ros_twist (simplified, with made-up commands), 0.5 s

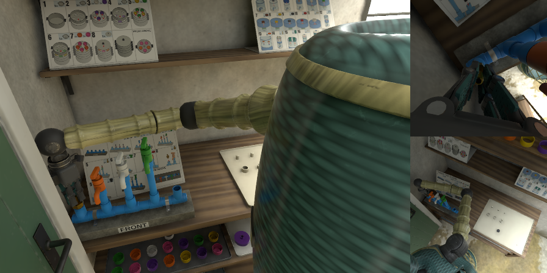R 799 -264 155, 0 0 -100, -92 39 0, 11. Base. Camera 225 255 722, 16 -86 -48, -99 -16 -4

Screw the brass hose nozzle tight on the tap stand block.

twist: {linear: {x: 0.000, y: 0.000, z: 0.002}, angular: {x: 0.00, y: 0.00, z: -0.41}}
gripper: {position: 0.024}
cmd_vel: {linear: {x: 0.000, y: 0.000}, angular: {z: 0.000}}
